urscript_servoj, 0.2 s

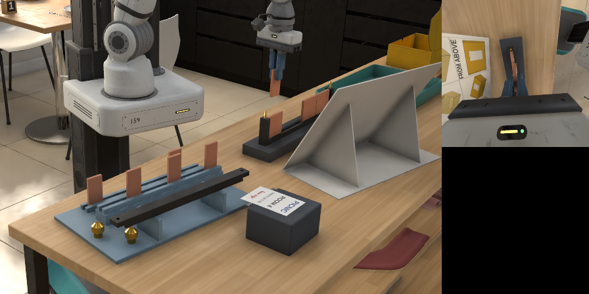R joints -32 13 115 -1 53 -72, 436 233 213, 0 -2 -100, -97 -26 0, 6. Torso joints 481. Base. Camera 1706 -864 732, -74 54 -40, 58 82 4
servoj([-0.5633, 0.2280, 1.9999, -0.0202, 0.9180, -1.2577])
rq_move(240)
set_torso([0.481])
set_base([0.000, 0.000, 0.0000])

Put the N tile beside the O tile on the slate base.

servoj([-0.6401, 0.2914, 1.9500, -0.0082, 0.9059, -1.2093])
rq_move(254)
